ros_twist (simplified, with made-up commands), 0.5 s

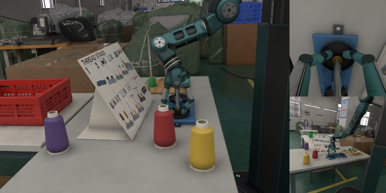R 393 -54 778, 0 -1 -100, 43 -90 1, 29, tips 0 -23 152, 20 11 152, -20 11 152. Base. Camera 941 764 1145, -43 -85 -30, -88 47 -6

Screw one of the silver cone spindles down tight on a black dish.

twist: {linear: {x: -0.002, y: 0.000, z: 0.000}, angular: {x: 0.01, y: 0.01, z: 1.99}}
gripper: {position: 0.030}
thumb: {thumb_x: 0.000, thumb_y: 0.000, thumb_z: 0.000}
index: {index_x: 0.000, index_y: 0.000, index_z: 0.000}
middle: {middle_x: 0.000, middle_y: 0.000, middle_z: 0.000}
cmd_vel: {linear: {x: 0.000, y: 0.000}, angular: {z: 0.000}}
